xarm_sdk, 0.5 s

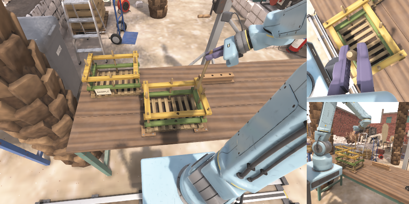R 432 -66 427, 31 72 -62, 92 -39 0, 10. Base. Head -6 54. Camera 12 177 756, 58 -6 -81, -10 -100 0
arm.set_servo_cartesian([431.5, -65.6, 427.5, 179.8, -51.3, 67.2])
arm.set_gripper_position(117)
base.move(0.0, 0.0, 0.0)
head.move(-5.7, 54.5)

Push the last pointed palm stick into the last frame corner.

arm.set_servo_cartesian([364.4, 23.1, 396.7, 179.4, -51.5, 80.1])
arm.set_gripper_position(6)
base.move(0.0, -0.1, 0.0)
